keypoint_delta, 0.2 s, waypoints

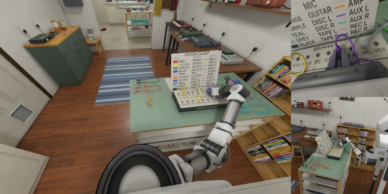R 487 524 532, -10 68 73, 99 -1 13, 12. Base. Camera 1356, 0 75 66, 100 0 0

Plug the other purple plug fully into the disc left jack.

R500505502487504496517504500 B500500500
